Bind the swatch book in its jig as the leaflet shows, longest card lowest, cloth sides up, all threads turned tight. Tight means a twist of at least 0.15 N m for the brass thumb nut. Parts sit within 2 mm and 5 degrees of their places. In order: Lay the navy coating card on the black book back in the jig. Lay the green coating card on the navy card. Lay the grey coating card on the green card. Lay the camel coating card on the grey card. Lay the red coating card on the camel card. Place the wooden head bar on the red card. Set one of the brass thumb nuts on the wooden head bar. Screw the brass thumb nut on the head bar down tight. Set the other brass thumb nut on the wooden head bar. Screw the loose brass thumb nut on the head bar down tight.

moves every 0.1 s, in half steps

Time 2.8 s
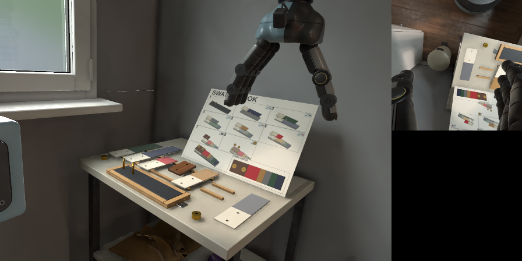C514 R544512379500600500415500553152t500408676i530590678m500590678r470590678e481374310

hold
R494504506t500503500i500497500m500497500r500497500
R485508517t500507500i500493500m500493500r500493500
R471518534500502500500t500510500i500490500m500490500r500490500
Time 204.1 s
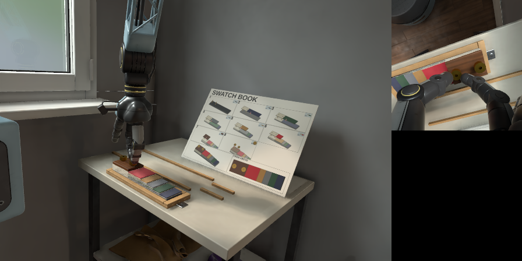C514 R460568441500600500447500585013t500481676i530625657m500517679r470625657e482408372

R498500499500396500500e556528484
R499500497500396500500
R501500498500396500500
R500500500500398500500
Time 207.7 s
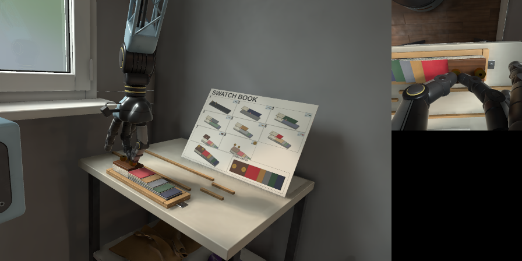C514 R460568441500600501438499579000t500489676i530601674m500511679r470601674e484409372

R501502498498608499500i500499500r500497501
R501502498498610499500r500495502
R501502498500612500500i500497502r500495502
R499502497500614500500i500496502
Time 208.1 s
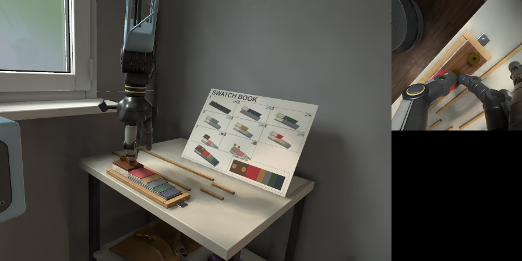C514 R460568441500600500510500600000t500489676i530600674m500511679r470596675e473405374

R499504497498618499500
R499504497498618499500i500499500
R498504496498618499500i500499500
R498504496498620499500e443494515
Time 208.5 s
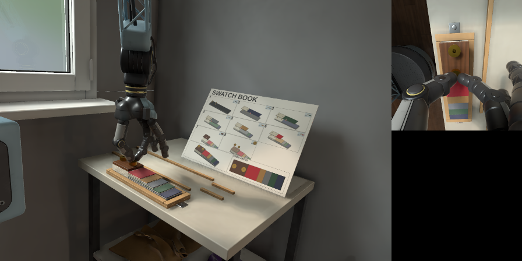C514 R461568441500600501580500561000t500489676i530598675m500511679r470595676e460402377

R498504496498624499500i500498501
R498504496497624501500
R497504494499624502500
R497504494500626500500
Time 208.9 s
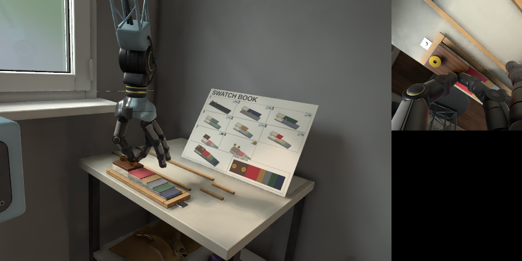C514 R461568441500600500600500490000t500489676i530596676m500511679r470595676e449401380

R494504494498626499500
R500500500500490500500
hold
R500502500
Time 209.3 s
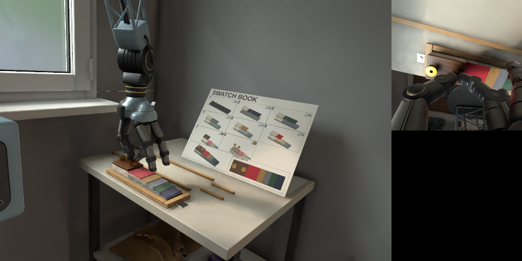C514 R461568441500600501590500456000t500489676i530596676m500510679r470595676e444401380

hold
hold
R497500498499510502500
R497500498499520502500
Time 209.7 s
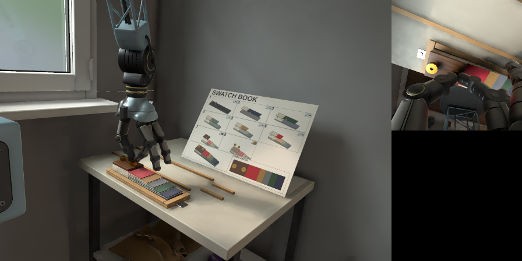C514 R461568441500600501592500461000t500489676i530596676m500510679r470595676e445401380

R497500498499518502500
hold
hold
Rt500521489i500499500m500465479
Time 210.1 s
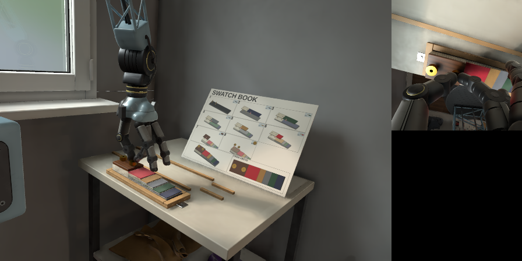C514 R461568441500600501588501452000t500489676i530596676m500510679r470595676e444401380

R498500499500500500500t500511493i500507496m500477486r500508496
Rt500492498i500520488m500502496r500520489
R498498499t500481500i500522486m500520499r500522487
R498486499t500477501i500519487m500524500r500520487
